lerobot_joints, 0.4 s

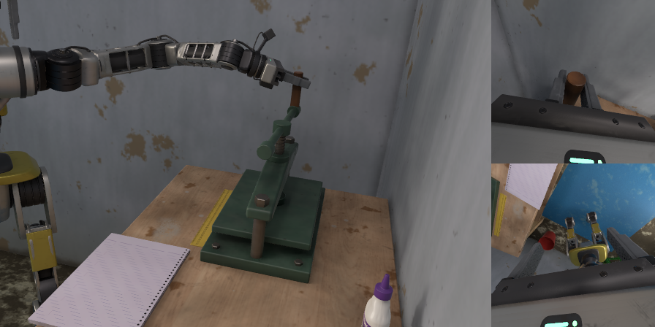R joints 136 2 -82 64 -49 115 -106, 340 31 481, 0 0 -100, 0 -100 0, 110. L joints 75 105 -66 91 31 -53 -114, 368 771 352, 48 84 -27, 87 -50 0, 24. Torso joints 427. Camera 1293 -4 624, -77 50 -40, 52 85 8
{"right_j1.pos": 135.7, "right_j2.pos": 1.9, "right_j3.pos": -82.3, "right_j4.pos": 63.5, "right_j5.pos": -49.4, "right_j6.pos": 115.0, "right_j7.pos": -105.7, "right_grip.pos": 100, "left_j1.pos": 74.8, "left_j2.pos": 104.9, "left_j3.pos": -66.4, "left_j4.pos": 91.2, "left_j5.pos": 31.2, "left_j6.pos": -53.1, "left_j7.pos": -114.1, "left_grip.pos": 22, "t1.pos": 427.0}

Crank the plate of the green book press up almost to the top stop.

{"right_j1.pos": 135.8, "right_j2.pos": 2.1, "right_j3.pos": -82.2, "right_j4.pos": 63.8, "right_j5.pos": -49.4, "right_j6.pos": 114.9, "right_j7.pos": -105.6, "right_grip.pos": 100, "left_j1.pos": 78.0, "left_j2.pos": 118.5, "left_j3.pos": -68.7, "left_j4.pos": 118.5, "left_j5.pos": 31.0, "left_j6.pos": -64.9, "left_j7.pos": -105.3, "left_grip.pos": 13, "t1.pos": 427.0}
